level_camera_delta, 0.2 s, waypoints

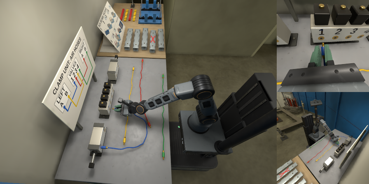R -149 850 452, -87 46 19, 9 -24 97, 13. Base. Camera 924, -1 82 57, 100 2 0

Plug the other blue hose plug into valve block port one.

R496499498501499500487 B500500500
